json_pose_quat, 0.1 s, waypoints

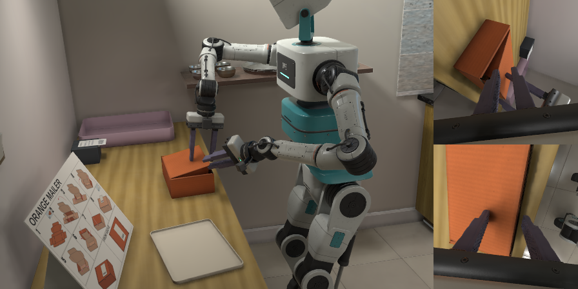R 457 -29 901, 15 1 -99, -99 -5 -15, 62. L 446 95 929, 63 -68 -37, 52 2 85, 22. Base. Camera 657 1623 1554, -15 -93 -34, -98 17 -5
{"right": {"position": [0.457, -0.029, 0.901], "rotation": [0.055, -0.724, 0.685, -0.055], "gripper": 0.062}, "left": {"position": [0.446, 0.095, 0.929], "rotation": [0.552, 0.693, 0.453, 0.095], "gripper": 0.022}, "base": [0.000, 0.000, 0.000]}

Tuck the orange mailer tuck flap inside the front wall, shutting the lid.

{"right": {"position": [0.458, -0.029, 0.884], "rotation": [0.000, -0.731, 0.683, 0.000]}, "left": {"position": [0.450, 0.102, 0.934], "rotation": [0.502, 0.681, 0.532, 0.041]}, "base": [0.000, 0.000, 0.001]}
